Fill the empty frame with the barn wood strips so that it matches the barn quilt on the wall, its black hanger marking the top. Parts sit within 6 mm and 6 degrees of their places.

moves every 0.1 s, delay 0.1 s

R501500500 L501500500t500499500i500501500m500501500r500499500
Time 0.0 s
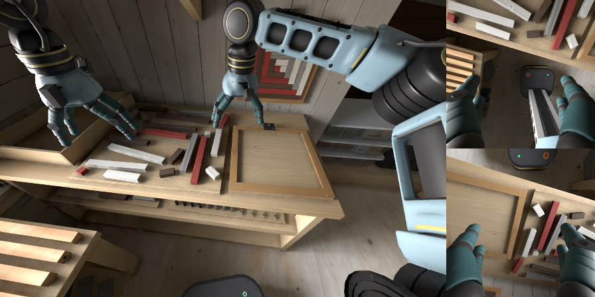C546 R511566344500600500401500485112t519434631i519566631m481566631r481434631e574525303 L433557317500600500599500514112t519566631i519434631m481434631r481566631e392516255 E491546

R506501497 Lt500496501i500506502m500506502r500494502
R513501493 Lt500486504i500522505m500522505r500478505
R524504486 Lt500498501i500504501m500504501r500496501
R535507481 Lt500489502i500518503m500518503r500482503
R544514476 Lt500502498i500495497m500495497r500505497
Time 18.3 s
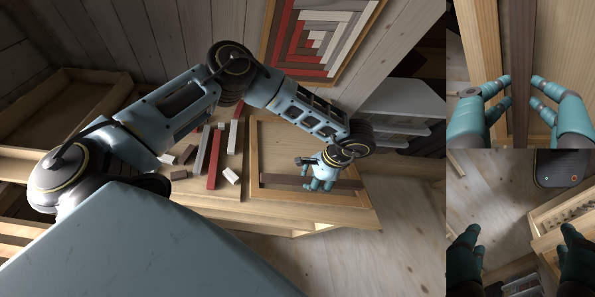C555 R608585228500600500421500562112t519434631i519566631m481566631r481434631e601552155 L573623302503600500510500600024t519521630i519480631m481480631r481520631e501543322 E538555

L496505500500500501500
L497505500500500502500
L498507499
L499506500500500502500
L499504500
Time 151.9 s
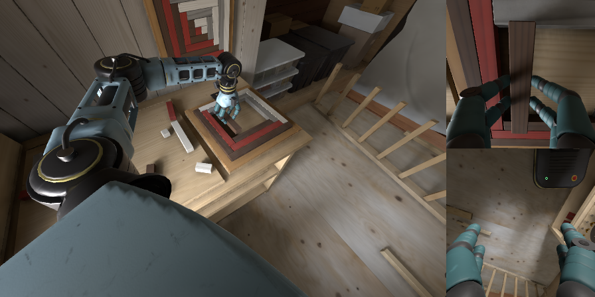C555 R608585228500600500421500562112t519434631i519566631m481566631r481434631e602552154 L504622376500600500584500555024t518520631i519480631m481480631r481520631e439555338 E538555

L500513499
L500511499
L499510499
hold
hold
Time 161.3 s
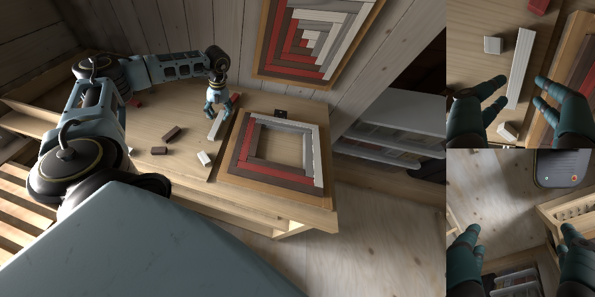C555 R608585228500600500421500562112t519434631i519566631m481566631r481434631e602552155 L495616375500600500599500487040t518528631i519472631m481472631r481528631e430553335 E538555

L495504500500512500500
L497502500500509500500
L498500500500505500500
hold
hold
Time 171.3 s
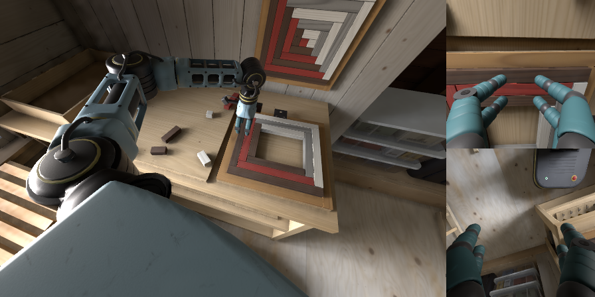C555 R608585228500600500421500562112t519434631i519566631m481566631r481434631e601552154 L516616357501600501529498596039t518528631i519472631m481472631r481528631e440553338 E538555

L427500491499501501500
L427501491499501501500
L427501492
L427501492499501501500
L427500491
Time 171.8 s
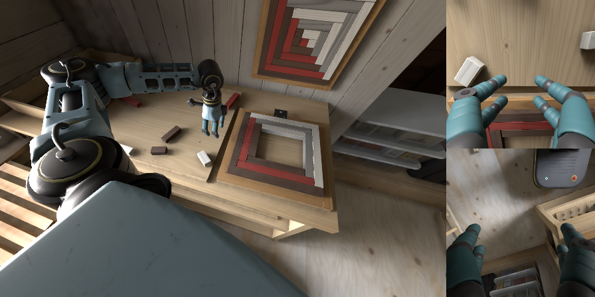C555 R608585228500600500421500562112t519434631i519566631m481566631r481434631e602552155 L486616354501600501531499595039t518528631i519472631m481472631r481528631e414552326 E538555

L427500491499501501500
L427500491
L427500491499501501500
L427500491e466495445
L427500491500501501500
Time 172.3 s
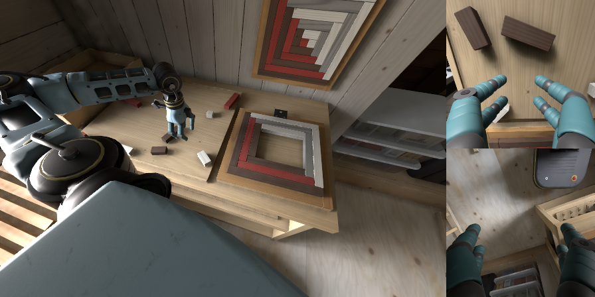C555 R608585228500600500421500562112t519434631i519566631m481566631r481434631e602552155 L459616351501600500532499595039t518528631i519472631m481472631r481528631e399549309 E538555

L428500491500501501500
L428500491
L428500491e488495451
L428500492500501501500e491497454
L428501492e495498461
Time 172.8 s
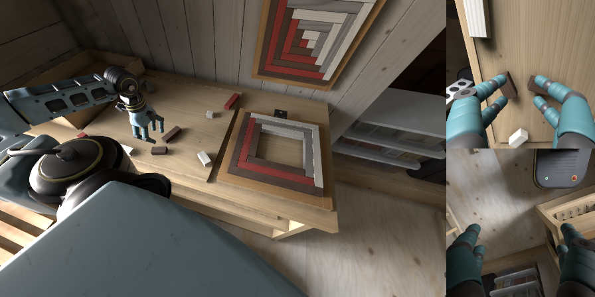C555 R608585228500600500421500562112t519434631i519566631m481566631r481434631e602551155 L430616348501600500533499594039t518528631i519472631m481472631r481528631e389547286 E538555

L429502492e497499466
L430503491
L437502492
L446502493500501501500
L459502495
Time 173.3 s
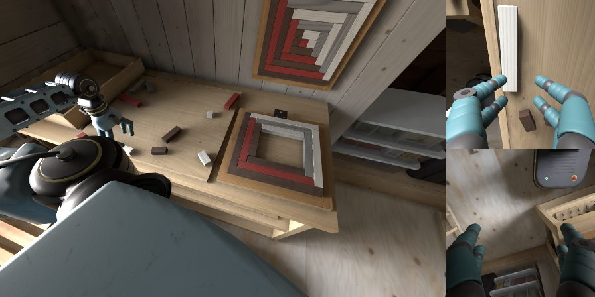C555 R609585228500600500421500562112t519434631i519566631m481566631r481434631e602552155 L402617345501600500534499594039t518528631i519472631m481472631r481528631e388546272 E538555

L470501497
L482500498
hold
hold
hold
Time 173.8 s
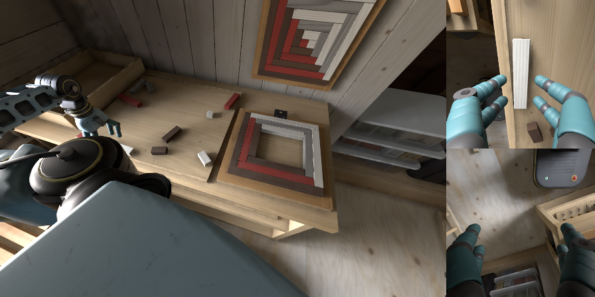C555 R609585228500600500421500562112t519434631i519566631m481566631r481434631e602552155 L391618344500600500534500594039t518528631i519472631m481472631r481528631e388546269 E538555

hold
hold
hold
L502500500
hold
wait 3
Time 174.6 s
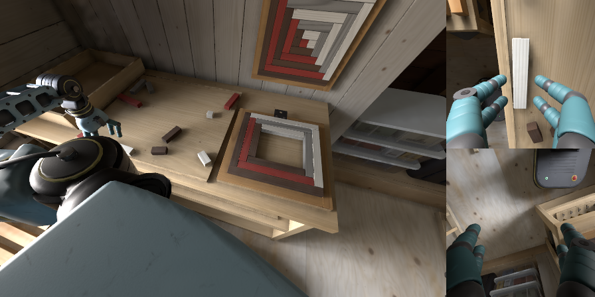C555 R609585228500600500421500562112t519434631i519566631m481566631r481434631e602552155 L392618344500600500534500594039t518528631i519472631m481472631r481528631e388546270 E538555

L500508499
L500517499e500505503
Re500500500 L500523499e499508504
L500523499
L500520500
L500518500t500496500i500506500m500505500r500495500
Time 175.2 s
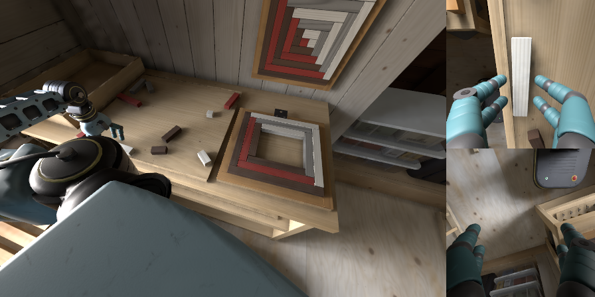C555 R609585228500600500421500562112t519434631i519566631m481566631r481434631e602552155 L392625344500600500534500594039t518528631i519472631m481472631r481528631e388548271 E538555

L500512500
L500507499t500496500m500505500r500495500
Lt500496500i500506500m500505500r500495500
Lt500496500i500506500m500505500r500495500
Lt500496500i500503500m500505500r500495500
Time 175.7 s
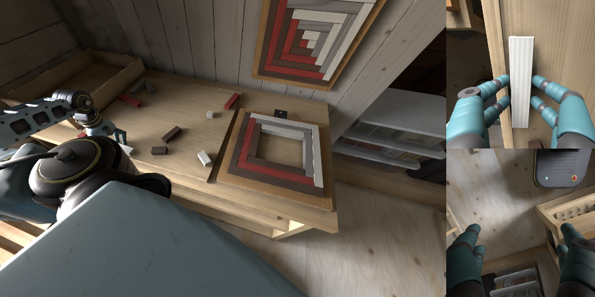C555 R609585228500600500421500562112t519434631i519566631m481566631r481434631e602552155 L392629344500600500534500594028t518523631i519478631m481478631r481523631e388548272 E538555

Lt500498500i500505499m500503499r500496499
Lt500494498i500512495m500511496r500488496
Lt500489496i500520492m500518493r500481493
L500495500t500487495i500521491m500519492r500480492
L500486500i500520492
L500475500t500488496m500518493e500496494
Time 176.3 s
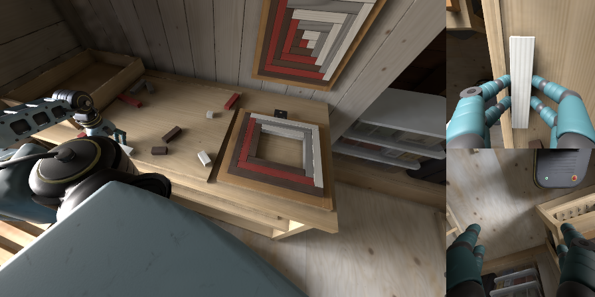C555 R609585228500600500421500562112t519434631i519566631m481566631r481434631e602552155 L392629344500600500534500594024t518521630i519481631m481480631r481520631e388548272 E538555

L501465500e501495492
Re500500500 L500463499e501495493
L500468499
L500477499
L500489500
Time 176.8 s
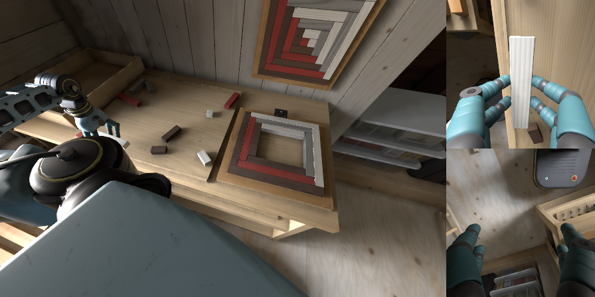C555 R608585228500600500421500562112t519434631i519566631m481566631r481434631e602551155 L392615344500600501534499594024t518521630i519481631m481480631r481520631e388545269 E538555

hold
hold
hold
hold
B499503494
B496507482
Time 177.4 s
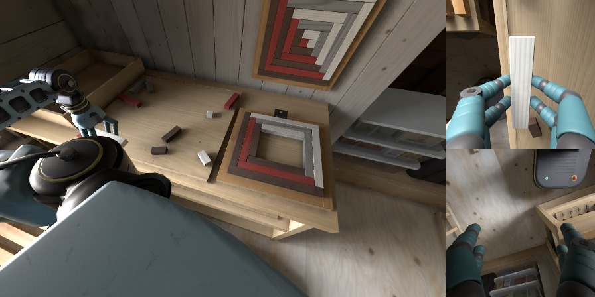C555 R609585228500600500421500562112t519434631i519566631m481566631r481434631e602551155 L392614344500600500534500594024t518521630i519481631m481480631r481520631e388545269 E538555

B493513468
B491518456
B489523445
L499500500 B487527436
B486531428
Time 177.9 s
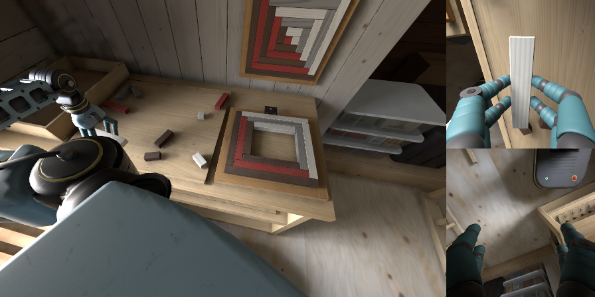C555 R608585228500600500421500562112t519434631i519566631m481566631r481434631e599551151 L392614343500600500534500594024t518521630i519481631m481480631r481520631e387545270 E538555

B485533422
B484534419
B484534418
B485533420
B486532424
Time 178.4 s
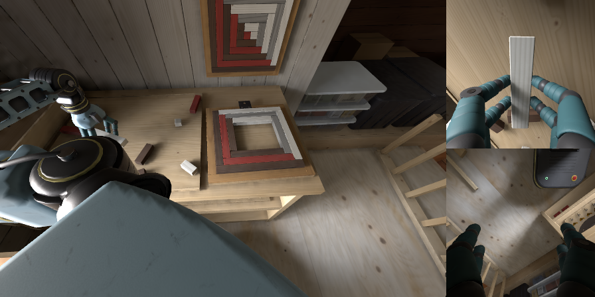C555 R609585228500600500421500562112t519434631i519566631m481566631r481434631e602551155 L392613344500600500534500594024t518521630i519481631m481480631r481520631e388545269 E538555

B486529430
B488526438
B490521448
B491517460
B494511473
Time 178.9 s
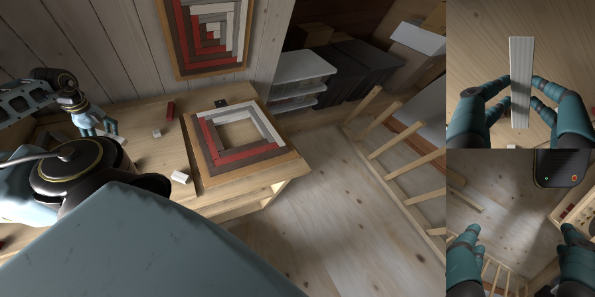C555 R609584228501600500421500562112t519434631i519566631m481566631r481434631e602552154 L393614344501600500534500594024t518521630i519481631m481480631r481520631e389545270 E538555

B497506486
hold
hold
L509500501500501500500 B500500500
L520499503500502500500
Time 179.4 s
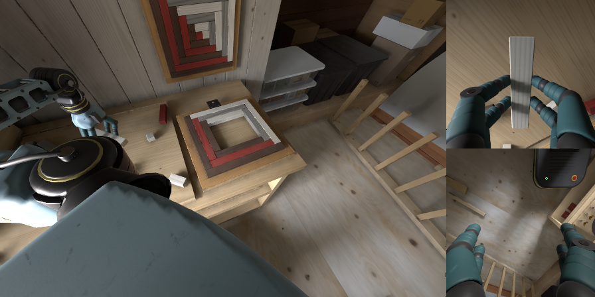C555 R609585228500600500421500562112t519434631i519566631m481566631r481434631e602551155 L392614344500600500534500594024t518521630i519481631m481480631r481520631e388545269 E538555

L535499506500505500500
L546499509500507500500
L558500511500510500500e500502523
L566500512500512500500e501504530
L571499513500513500500e503504537
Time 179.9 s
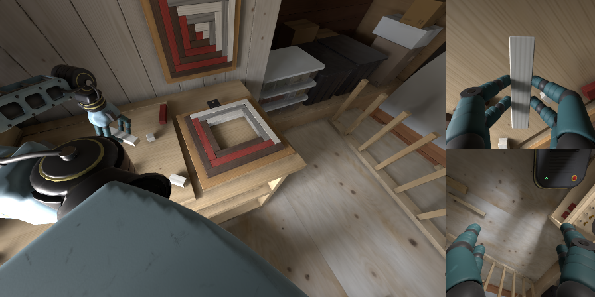C555 R609585228500600500421500562112t519434631i519566631m481566631r481434631e602551155 L406613347500600500541500591024t518521630i519481631m481480631r481520631e388545274 E538555

L572499513500513499500e506505543
L572499513500513499500e509505547
L572499513500513499500e513507551
L572499513500513499500e518507554
L573499513500513499500
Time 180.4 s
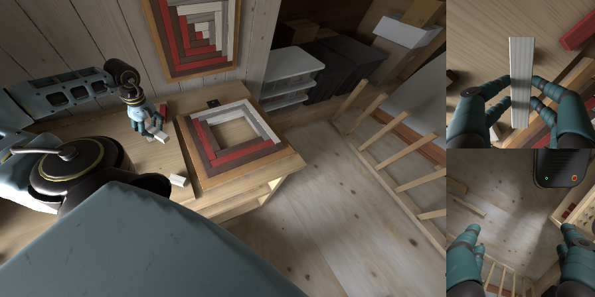C555 R609585228500600500421500562112t519434631i519566631m481566631r481434631e602551155 L435613352500600500557500582024t518521630i519481631m481480631r481520631e391547291 E538555

L573500513500513499500
L573500513500513500500
L572500513501513500500
L572499513501513499500
L572499513501513499500
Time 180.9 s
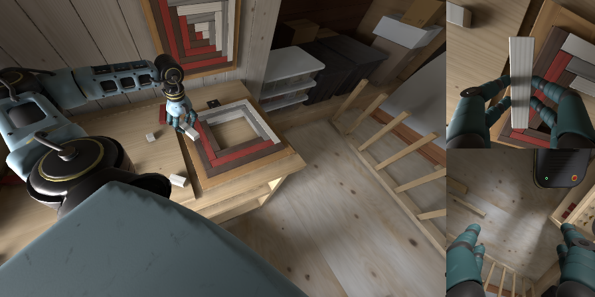C555 R608585228500600500421500562112t519434631i519566631m481566631r481434631e602551155 L468614358499600499573501569024t518521630i519481631m481480631r481520631e407550319 E538555

L572499513501513499500
L572500513501513499500
L572502513501513499500e560505534
L571506513501513499500e564505529
L570510513501513499500e565506523
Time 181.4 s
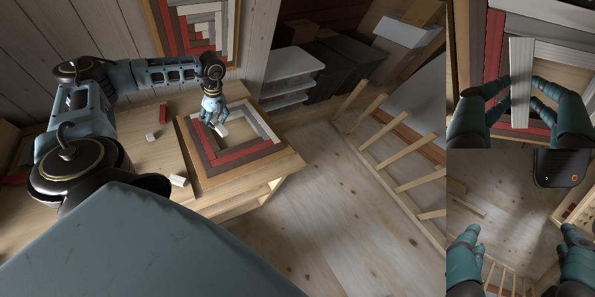C555 R608585228500600500421500562112t519434631i519566631m481566631r481434631e602551155 L498614364499600499584501554024t518521630i519481631m481480631r481520631e431553335 E538555

L562511511501512499500e559507516
L553510509501510499500e554505511
L540506507501507499500
L529503506501505499500
L517501504
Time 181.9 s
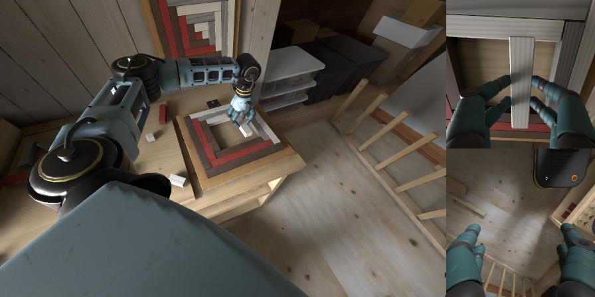C555 R608585228500600500421500562112t519434631i519566631m481566631r481434631e602551155 L520618367499600499591501541024t518521630i519481631m481480631r481520631e449555340 E538555

hold
hold
hold
hold
hold
L499499499
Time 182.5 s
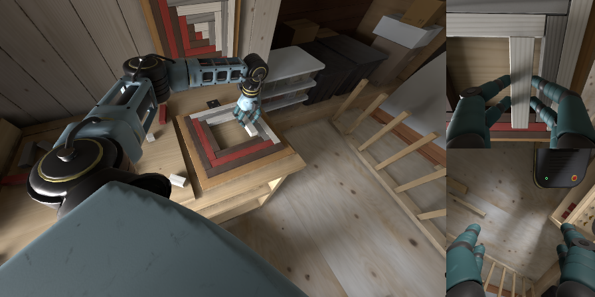C555 R608585228500600500421500562112t519434631i519566631m481566631r481434631e602551155 L524619369500600500592500539024t518521630i519481631m481480631r481520631e454556340 E538555

hold
L498499499
hold
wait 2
L500505499
L499510499
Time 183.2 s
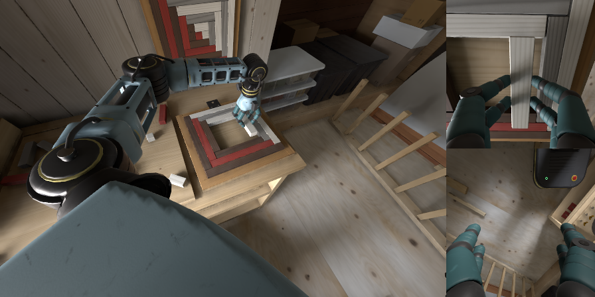C555 R608585228500600500421500562112t519434631i519566631m481566631r481434631e602551155 L524618369500600500592500539024t518521630i519481631m481480631r481520631e453556340 E538555

L499514499
L499514499
L500513500
L500513499
L500512499
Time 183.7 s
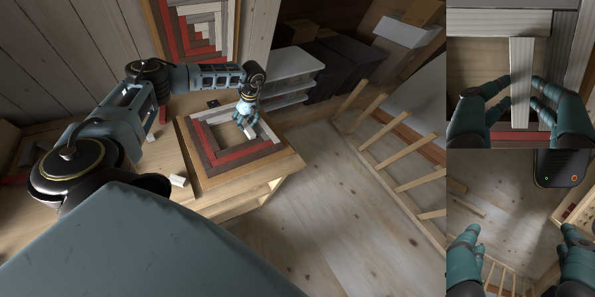C555 R608585228500600500421500562112t519434631i519566631m481566631r481434631e602551155 L524625369500600500592500539024t518521630i519481631m481480631r481520631e454558340 E538555

L500510499
hold
hold
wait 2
L498500499t500494498i500510497m500509497r500490497
L498500498501499499500t500499500i500499500m500499500r500499500
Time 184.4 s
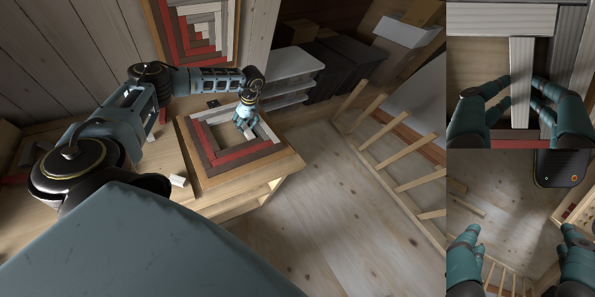C555 R608585228500600500421500562112t519434631i519566631m481566631r481434631e602551155 L524627369500600500592500539024t518521630i519481631m481480631r481520631e454559340 E538555

L497498498503499493500t500502500i500498500m500498500r500502500
L497496498506500485500t500504500i500497500m500497500r500504500
L497494499509500480500t500503500
L498493499509500478500
L503494501508500482500i500497500m500498500
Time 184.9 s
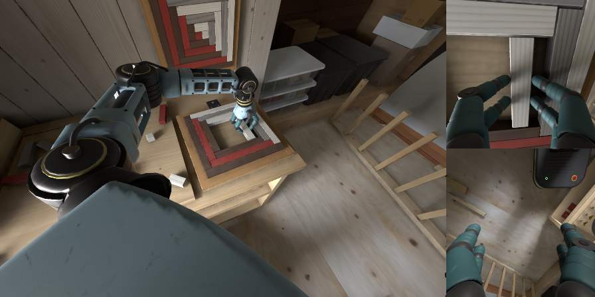C555 R608585228500600500421500562112t519434631i519566631m481566631r481434631e602551155 L523626368516599507590483539031t518525631i519477631m481477631r481524631e442559338 E538555

L509496503505500487500r500501500
L514498505
L515499505
R500500499 L511500504
L507500503
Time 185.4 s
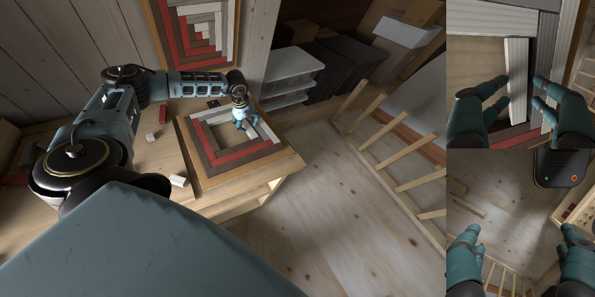C555 R608585228500600500421500562112t519434631i519566631m481566631r481434631e602551155 L527625370529595513587468538034t518525631i519474631m481475631r481525631e440560338 E538555

hold
L502499500
hold
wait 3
Lm500501500
hold
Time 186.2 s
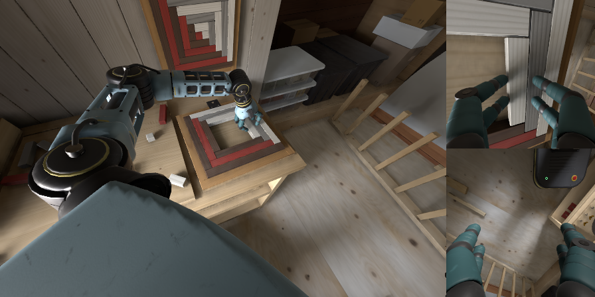C555 R608585228500600500421500562112t519434631i519566631m481566631r481434631e602551155 L529625371530595513587468538035t518525631i519474631m481474631r481525631e442560338 E538555

hold
L499498498
L497496497m500502500
L496488497
L494481497499500501500m500501500
L484476495498498505500m500499500
L470476491496496508500t500503501i500498500m500496500r500503500
L452483486494492512500
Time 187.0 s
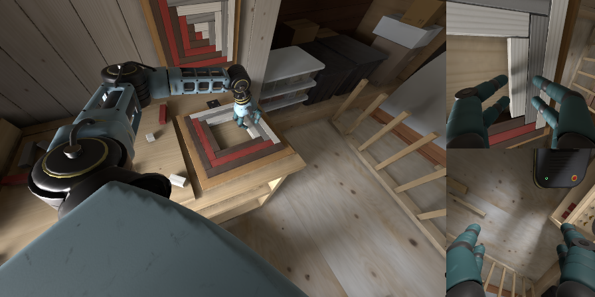C555 R608585228500600500421500562112t519434631i519566631m481566631r481434631e602551155 L526619370527595512587470539035t518525631i519474631m481475631r481525631e439557337 E538555

L440489483493490514500t500503500
L433496482491488516500m500499500
L431498482491487516500
L430500482491487513500
L429500482493487510500
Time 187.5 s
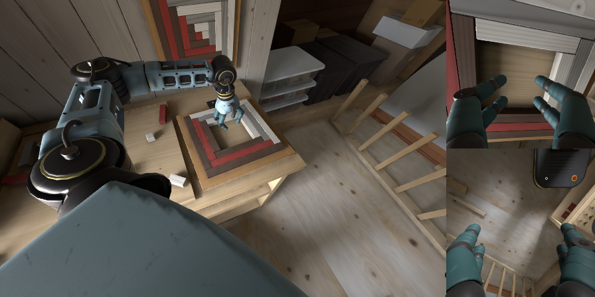C555 R608585228500600500421500562112t519434631i519566631m481566631r481434631e602551155 L504616364510599506585489552040t518528631i519472631m481472631r481528631e427554334 E538555

L428500483495486506500
L427500483497486504500
L427500483498486502500
L428500483499487501500
L428500483499487501500e458491446
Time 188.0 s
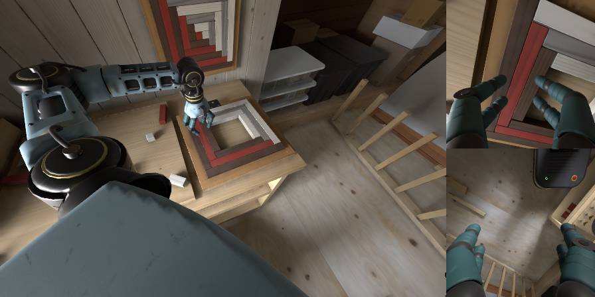C555 R609585228500600500421500562112t519434631i519566631m481566631r481434631e602551155 L472616357501600501572499569040t518528631i519472631m481472631r481528631e404550316 E538555

L428500483499487501500e463493444
L428499483499487501500
L428499483500487501500
L428500483500487501500
L428500483500486501500
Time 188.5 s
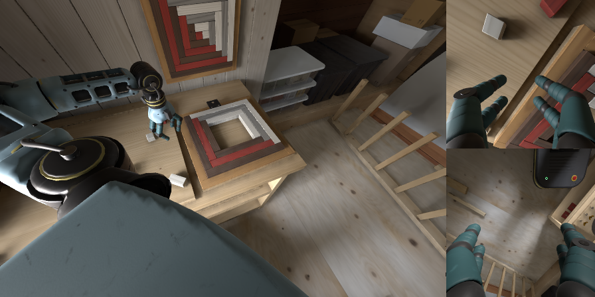C555 R609585228500600500421500562112t519434631i519566631m481566631r481434631e602551155 L442616351501600501558499581040t518528631i519472631m481472631r481528631e391546292 E538555

L429500482499486501500e490493448
L429500482499486500500e494496452
L429500482500487500500e497497455
L429500481500487501500e499497458
L430499480500487501500
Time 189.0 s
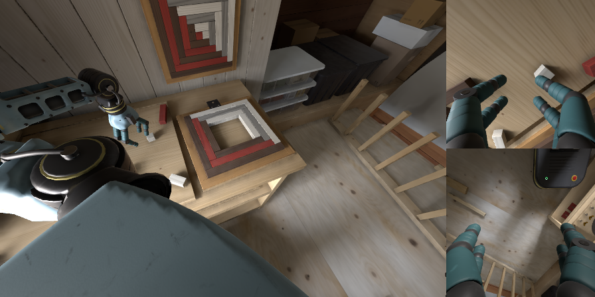C555 R609585228500600500421500562112t519434631i519566631m481566631r481434631e602551155 L415616344501600500543500590040t518528631i519472631m481472631r481528631e388544275 E538555

L431499480500487501500
L431499479500487501500e503498475
L430500479500487501500e503501478
L431500477500487501500e502504484
L431500476500487501500e502504487
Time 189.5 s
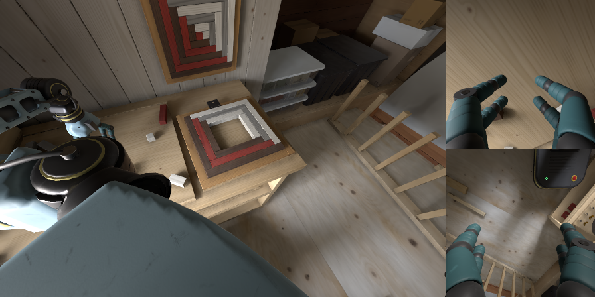C555 R609585228500600500421500562112t519434631i519566631m481566631r481434631e602551155 L386616336501600500525499597040t518528631i519472631m481472631r481528631e389543262 E538555

L432499475500487501500e501504492
L432500474500487501500
L433499473500486501500
L434500472499486501500
L434501471499487501500
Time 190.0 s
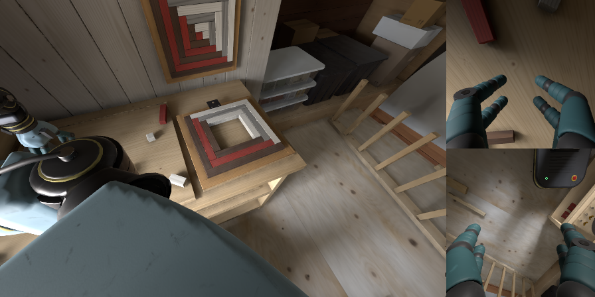C555 R609585228500600500421500562112t519434631i519566631m481566631r481434631e602551155 L358616326501600501506499600040t518528631i519472631m481472631r481528631e389545259 E538555

L436502470500487501500e497511514
L443503472500489502500e496513517
L452503475500490502500
L464502481499493502500
L474500487500495502500
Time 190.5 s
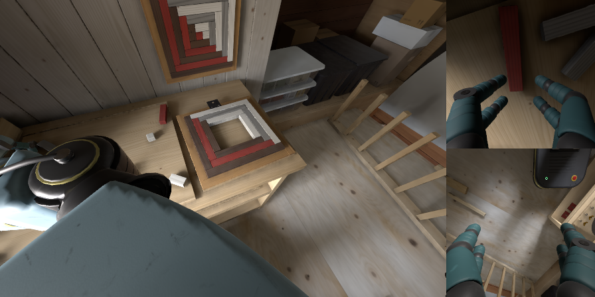C555 R609585228500600500421500562112t519434631i519566631m481566631r481434631e602551155 L332617314501600500489500599040t518528631i519472631m481472631r481528631e388549264 E538555

L485499493500497501500
hold
hold
hold
hold
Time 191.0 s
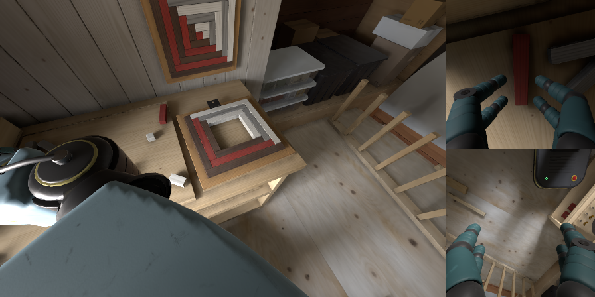C555 R609585228500600500421500562112t519434631i519566631m481566631r481434631e602551155 L325617311501600501484500599040t518528631i519472631m481472631r481528631e388550269 E538555

hold
hold
L501500501
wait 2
L499508500
L497516499500499501500
L496522499
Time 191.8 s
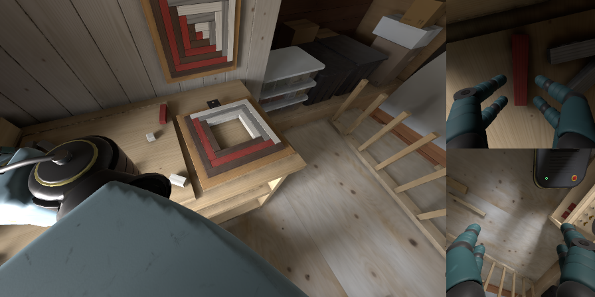C555 R609585228500600500421500562112t519434631i519566631m481566631r481434631e602551155 L325617311500600500484500599040t518528631i519472631m481472631r481528631e388551269 E538555

L496523499
L498521499500499500500
L499518500t500495500i500506500m500505500r500495500
L500512500
Lt500495500i500506500m500505500r500495500
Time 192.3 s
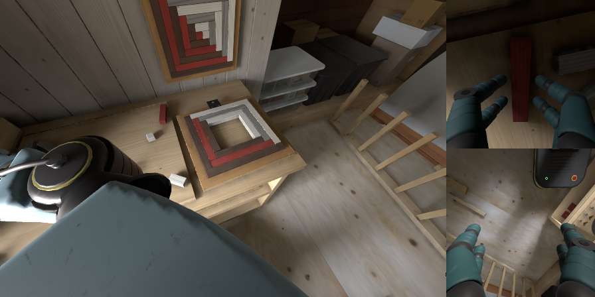C555 R609585228500600500421500562112t519434631i519566631m481566631r481434631e602551155 L324627311500600500482500598038t518527631i519473631m481473631r481527631e388556272 E538555

L501502500t500495500i500506500m500505500r500495500
Lt500496500i500506500m500505500r500495500
Lt501500500i500501500m500505500r500495500
Lt500497499i500506498m500504499r500495499
Lt500492497i500513495m500511496r500488496
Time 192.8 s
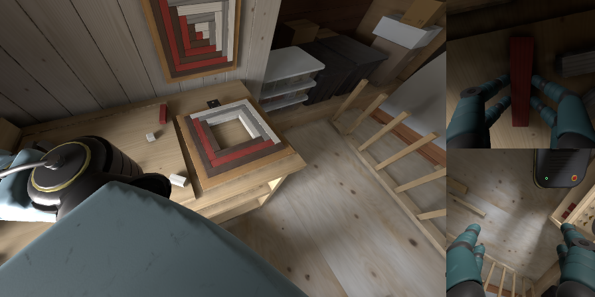C555 R609585228500600500421500562112t519434631i519566631m481566631r481434631e602551155 L324628311500600500482500598025t518521631i519480631m481479631r481521631e388557273 E538555

Lt500487496i500520492m500518493r500481493
L500494500t500487496i500521492m500519493r500480492
L500485500i500520492m500518493
L505474502
L513466508
L526466516500499500500
L541473526e501481478
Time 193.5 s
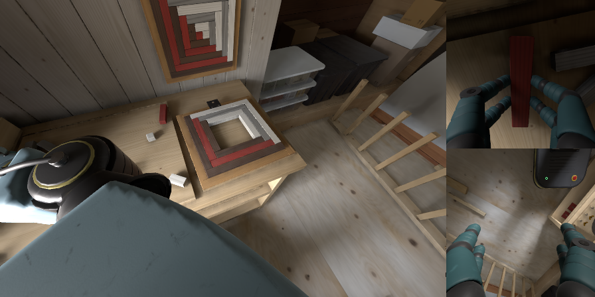C555 R609585228500600500421500562112t519434631i519566631m481566631r481434631e603551155 L326620312500600500482500598024t518520630i519480631m481480631r481520631e388550268 E538555

L553483532500498500500
L561492534500498499500
L565497533500497499500
L567499531e502491492
L568499529500497499500e501494496
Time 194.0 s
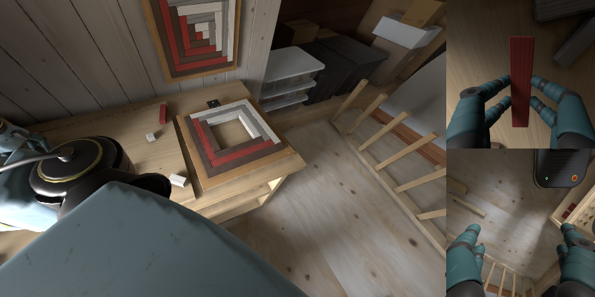C555 R609585228500600500421500562112t519434631i519566631m481566631r481434631e602551155 L345615324499600500480500598024t518520630i519480631m481480631r481520631e389545262 E538555

L569500526
L569500523500497499500
L570500521
L571500519500498498500e499498509
L572500517500498498500
